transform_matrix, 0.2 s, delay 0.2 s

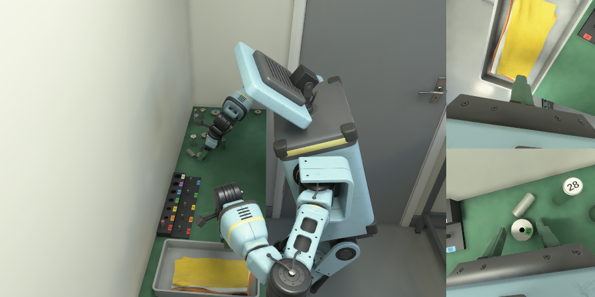R 471 -308 27, 50 0 -87, -1 -100 0, 63. L 304 309 152, 0 0 -100, 17 -99 0, 0. Base. Camera 244 1122 1148, 7 -79 -60, -100 -9 0
right matrix: 0.867 -0.006 0.497 0.471 -0.007 -1.000 0.001 -0.308 0.497 -0.004 -0.867 0.027; gripper: 0.063
left matrix: 0.986 0.165 0.000 0.304 0.165 -0.986 -0.001 0.309 0.000 0.001 -1.000 0.152; gripper: 0.000
base: 0.000 0.000 0.000

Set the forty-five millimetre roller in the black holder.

right matrix: 0.867 -0.006 0.498 0.471 -0.007 -1.000 0.000 -0.309 0.498 -0.004 -0.867 0.021
